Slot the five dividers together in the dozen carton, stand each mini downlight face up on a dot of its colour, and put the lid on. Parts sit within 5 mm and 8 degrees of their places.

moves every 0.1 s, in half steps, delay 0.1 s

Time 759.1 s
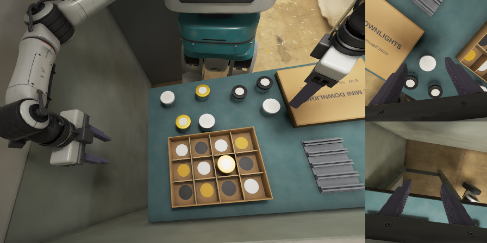C566 R416625279500600500491500600063e398566352 L565611312499600500436500423080e635547340

L506484496
L502496498
hold
hold
L494514504
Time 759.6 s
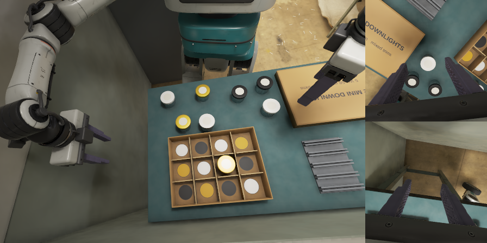C566 R416625279500600500491500600063e398566352 L566606310500600500436500423080e635546340

L486532510
L478554518
L470570525
L466584529e482502472
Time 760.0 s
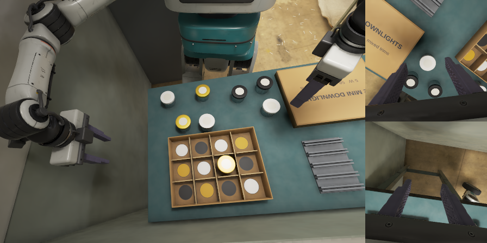C566 R416625279500600500491500600063e398566351 L564613312500600500436500423080e634547338

L466592529
L472586524
L478574518
L488556510
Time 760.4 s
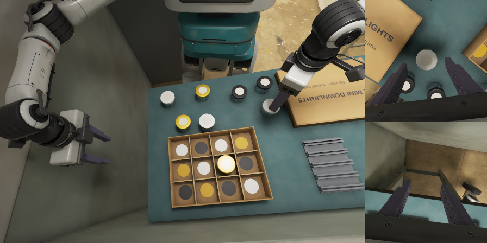C566 R416625279500600500491500600063e398566352 L557632318501600500436500423080e629549331

L494538504
L498520502
hold
hold
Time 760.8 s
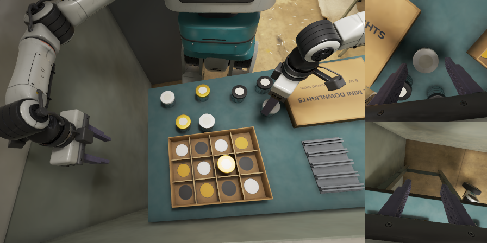C566 R416625279500600500491500600063e398566352 L555641320500600500436500423080e626552327

hold
L504484496
L510466490e510486518
L518446486e521482530
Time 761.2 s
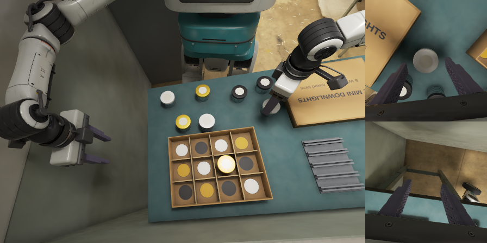C566 R416625279500600500491500600063e398566352 L556638319500600500436500423080e627552328

L524430482
L530414475
L532406473
L530412475
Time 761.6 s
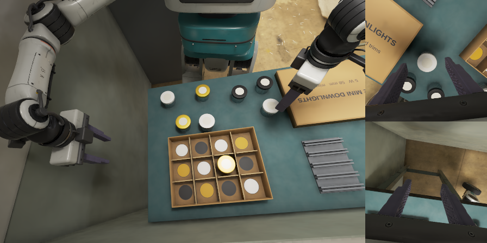C566 R416625279500600500491500600063e398566352 L561622315499600500436499423080e633549335

L526426480
L518446484
L512464488e498484506
L506482494
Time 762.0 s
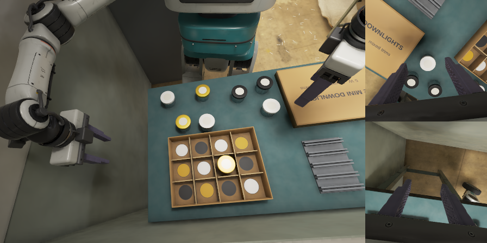C566 R416625279500600500491500600063e398566352 L566607310499600500436500423080e635547340

L502494498
hold
hold
L494516506
L486534512
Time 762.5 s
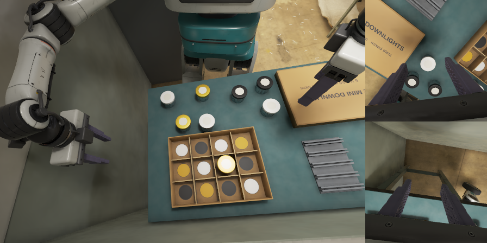C566 R416625279500600500491500600063e398566352 L566606310500600500436500423080e635546340

L478554518
L470570525
L466584529
L465590531e473502464
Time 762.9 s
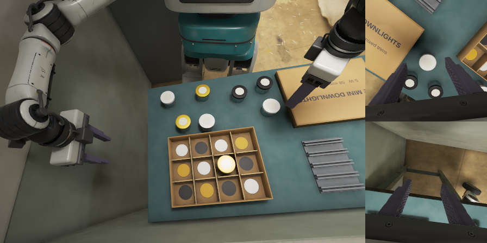C566 R416625279500600500491500600063e398566352 L562617314500600500436500423080e633547337

L470586525e469508463
L478574516e473514466
L488556510
L496538506
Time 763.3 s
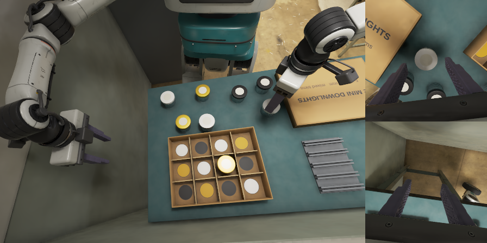C566 R416625279500600500491500600063e398566351 L555636319501600500436501423080e627549329

L498520502
hold
hold
hold
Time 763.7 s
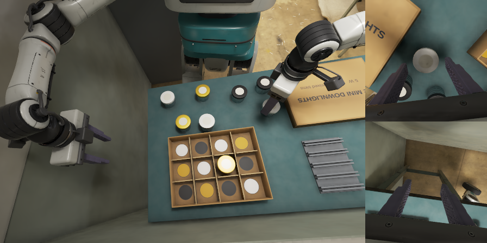C566 R416625279500600500491500600063e398566351 L555641320500600500436500423080e626551327

hold
L506484496
L512468492
L518448486
L524430480
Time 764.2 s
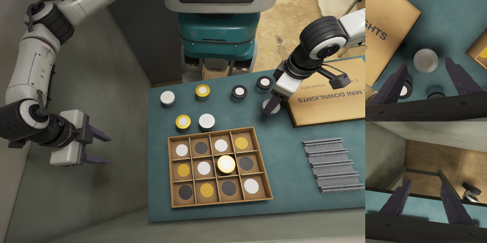C566 R416625279500600500491500600063e398566352 L556637319500600500436500423080e628550329

L528414476
L532406473e517482534
L530412475
L526424480500500498500
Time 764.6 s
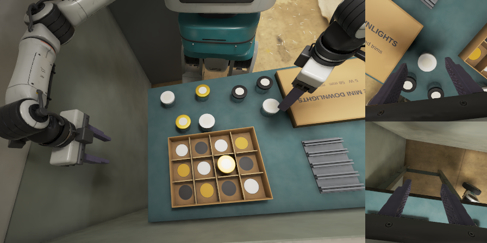C566 R416625279500600500491500600063e398566352 L562619314500600500436500423080e634548337

L520444484
L512464490
L506484496
L502494498
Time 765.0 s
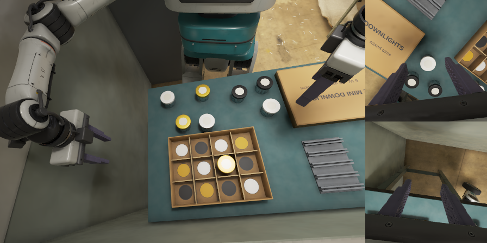C566 R416625279500600500491500600063e398566352 L566606311500600500436500423080e635546340

hold
hold
L494516504
L486534510
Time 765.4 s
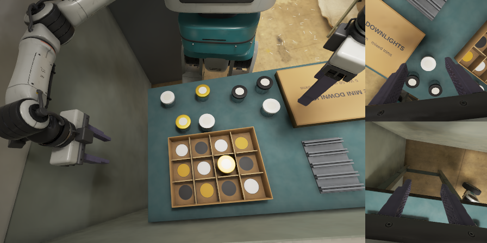C566 R416625279500600500491500600063e398566352 L566606310500600500436500423080e635546340

L476554518
L470570525e486500480
L466586529e482502472
L464592529e477506464
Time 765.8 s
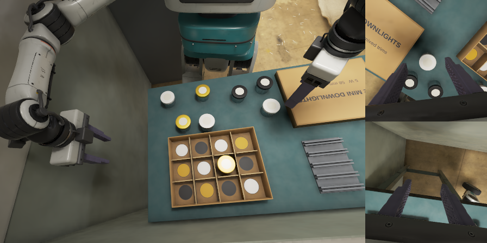C566 R416625279500600500491500600063e398566352 L562617314501600500436500423080e633547337

L470586525
L480574518
L488556510
L494538504
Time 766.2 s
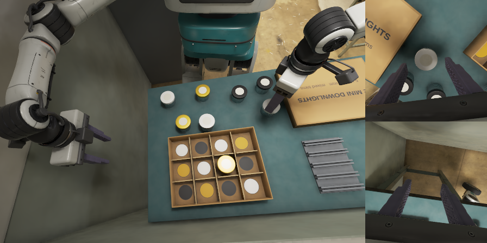C566 R416625279500600500491500600063e398566351 L556636319501600500436501423080e627549329

L498520502
hold
hold
hold
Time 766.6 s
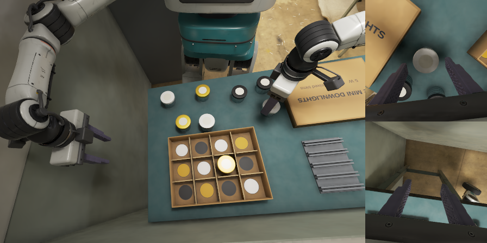C566 R416625279500600500491500600063e398566351 L555641320501600500436500423080e626551327

hold
L504484494
L510466490
L518448486
L524430482e529484538
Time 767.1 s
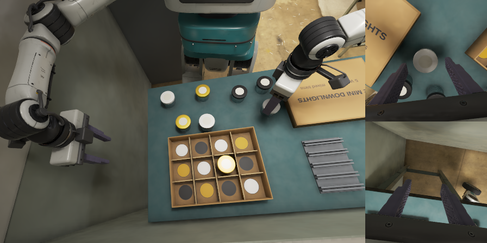C566 R416625279500600500491500600063e398566351 L556637319500600500436500423080e628550329

L530414475e527482540
L532406473e523486536
L530412475e514488528
L526426480
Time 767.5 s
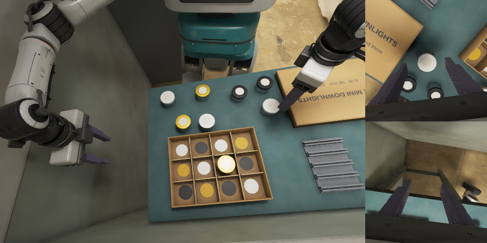C566 R416625279500600500491500600063e398566352 L562619314500600500436500423080e633547337

L518444484
L512464490
L506482494
hold
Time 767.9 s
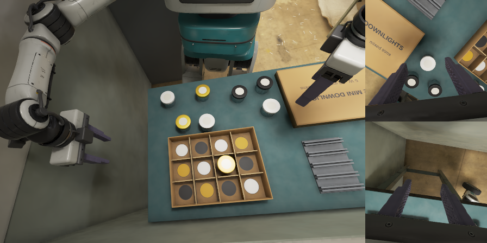C566 R416625279500600500491500600063e398566352 L566606310500600500436500423080e635546340

hold
hold
hold
L494516506
L486534512
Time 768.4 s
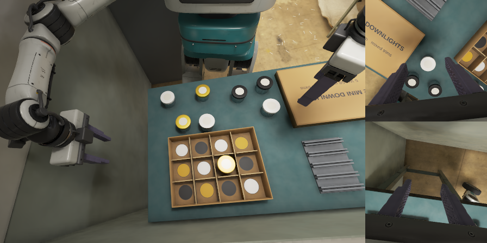C566 R416625279500600500491500600063e398566351 L566606310500600500436500423080e635546340

L478554518
L470570525e488502480
L466584529e482502472
L464590529e475508462
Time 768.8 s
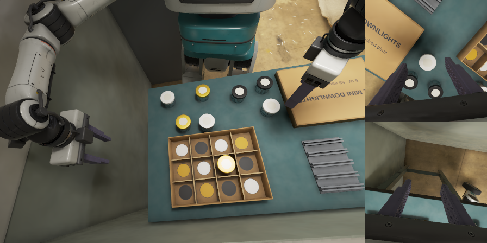C566 R416625279500600500491500600063e398566351 L562617314501600500436500423080e633546337

L470586525e475512462
L480574518e481512470
L488556510
L494538504
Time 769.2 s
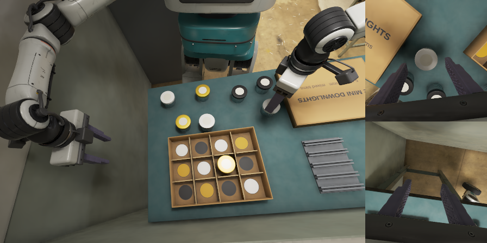C566 R416625279500600500491500600063e398566351 L556635319501600500436500423080e627548329

L498520500
hold
hold
hold
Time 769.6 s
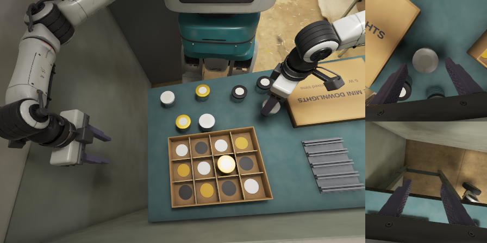C566 R416625279500600500491500600063e398566351 L555641320500600500436500423080e626550327

L506484496
L510466492
L516446486
L524430480
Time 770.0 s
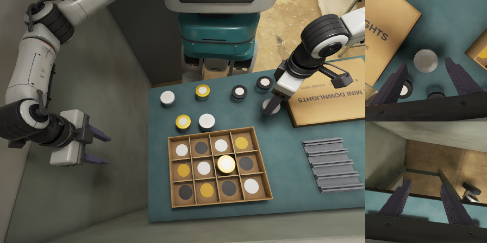C566 R416625279500600500491500600063e398566352 L556636319500600500436500423080e627549329

L530414475
L532406473e525486538
L530412475e517484530
L526426480e508486520
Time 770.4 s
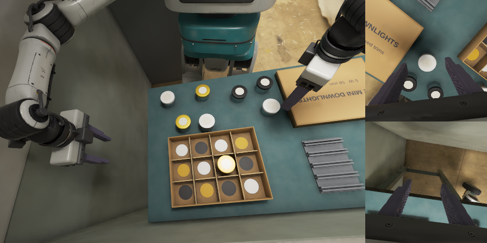C566 R416625279500600500491500600063e398566352 L563617313500600500436499423080e633548337

L518446486
L512464490
L506482494
hold
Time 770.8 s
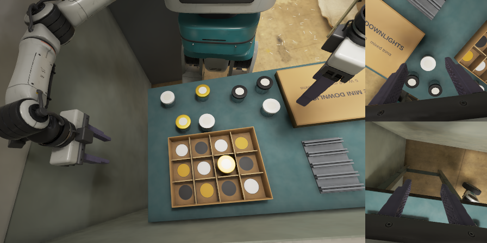C566 R416625279500600500491500600063e398566352 L566606310500600500436500423080e635546341

L500500500500500500500
hold
L500502502
L494516506
L486532510
L478552516
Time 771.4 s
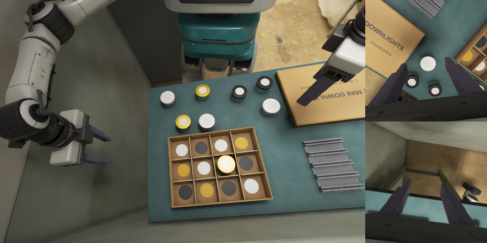C566 R416625279500600500491500600063e398566351 L566607311500600500436500423080e635546340

L470570525
L466586529e484502472
L466592529
L470584525
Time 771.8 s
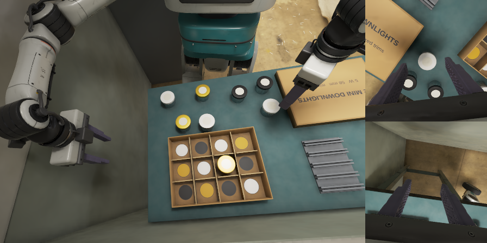C566 R416625279500600500491500600063e398566351 L560622316500600500436500423080e632547335

L478574518
L488556510
L494538506
L498520502
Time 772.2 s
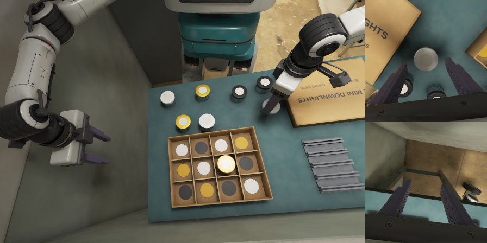C566 R416625279500600500491500600063e398566351 L555638320500600500436500423080e626549328

hold
hold
hold
hold
L506486496
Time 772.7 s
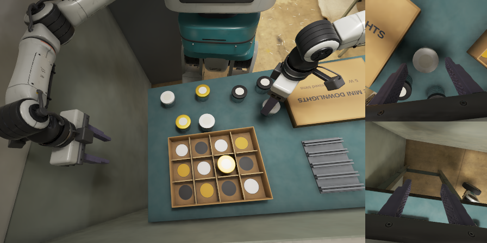C566 R416625279500600500491500600063e398566352 L555641320500600500436500423080e626551327

L512468490
L518446484
L524430482
L528414478
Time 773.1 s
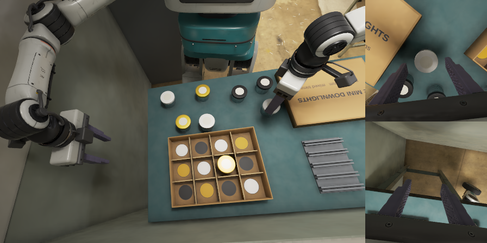C566 R416625279500600500491500600063e398566352 L557634318500600500436500423080e629550331

L532406473
L530412475
L526424480
L518444484
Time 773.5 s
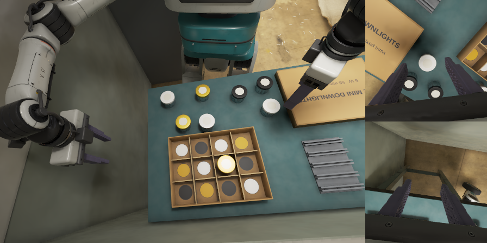C566 R416625279500600500491500600063e398566352 L563615313499600500436499423080e635548339

L512464490e500488506
L506484494e498488504
L502494498
L500500500
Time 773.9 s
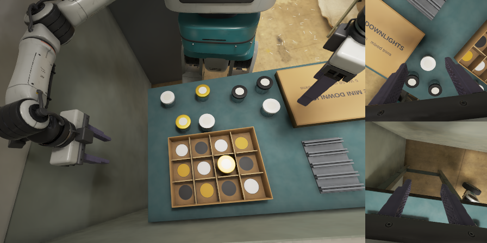C566 R416625279500600500491500600063e398566352 L566606310500600500436500423080e635546340

hold
hold
hold
L494514504
L486532510
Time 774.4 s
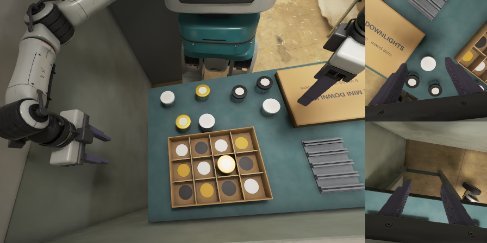C566 R416625279500600500491500600063e398566351 L566606310500600500436500423080e635546340

L478554518
L470570525
L466584529
L464592529e477506464
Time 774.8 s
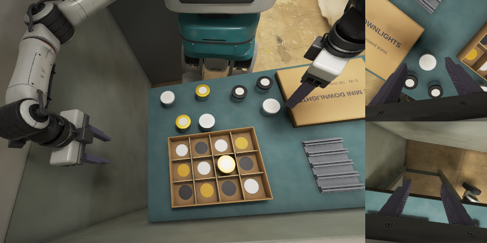C566 R416625279500600500491500600063e398566351 L562617314500600500436500423080e633547337

L470586525e475506464
L480574518e479512470
L488556510
L494538504
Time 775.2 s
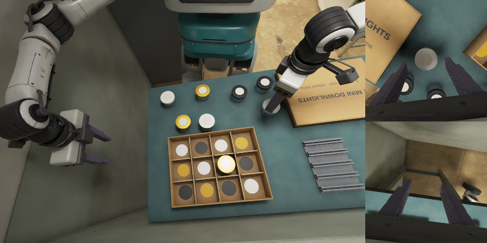C566 R416625279500600500491500600063e398566351 L556635319501600500436500423080e627549329

L498520500
L500506500
hold
hold
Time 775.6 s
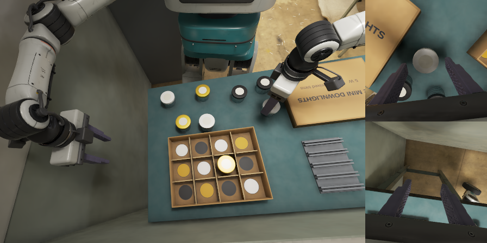C566 R416625279500600500491500600063e398566351 L555641320500600500436500423080e626551327

hold
L504484496
L510468492
L518448486
L524430480
